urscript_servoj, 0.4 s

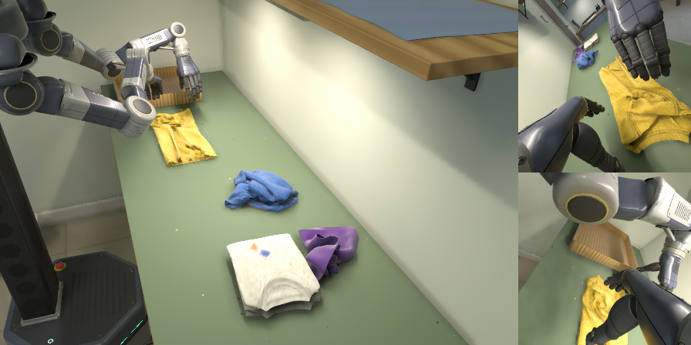R joints -23 63 -63 68 51 -64 5, 381 280 904, 0 0 -100, 25 97 0, 90, tips 15 -6 124, 21 100 126, 4 99 125, -12 100 121, -28 100 105. L joints 44 61 -31 44 65 -105 -94, 538 385 888, 0 0 -100, -18 98 0, 96, tips 15 12 123, 21 -102 125, 4 -106 125, -12 -107 122, -28 -105 102. Torso joints 567. Base. Camera 356 -1221 1563, 25 79 -56, 96 -29 1
servoj([-0.3955, 1.0965, -1.1048, 1.1795, 0.8909, -1.1222, 0.0857]) # right
rq_move(15) # right
set_thumb([0.015, -0.006, 0.124]) # right
set_index([0.021, 0.100, 0.126]) # right
set_middle([0.004, 0.099, 0.125]) # right
set_ring([-0.012, 0.100, 0.121]) # right
set_little([-0.028, 0.100, 0.105]) # right
servoj([0.7671, 1.0658, -0.5444, 0.7711, 1.1308, -1.8342, -1.6389]) # left
rq_move(0) # left
set_thumb([0.015, 0.012, 0.123]) # left
set_index([0.021, -0.102, 0.125]) # left
set_middle([0.004, -0.106, 0.125]) # left
set_ring([-0.012, -0.107, 0.122]) # left
set_little([-0.028, -0.105, 0.102]) # left
set_torso([0.567])
set_base([0.000, 0.000, 0.0000])

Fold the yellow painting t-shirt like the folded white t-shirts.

servoj([-0.3945, 1.0962, -1.1049, 1.1805, 0.8909, -1.1224, 0.0854]) # right
servoj([0.7409, 1.0226, -0.5410, 0.8550, 1.1264, -1.8274, -1.5675]) # left
set_index([0.021, -0.106, 0.124]) # left
set_ring([-0.012, -0.106, 0.122]) # left
set_little([-0.028, -0.104, 0.102]) # left
set_base([-0.002, 0.026, 0.0000])
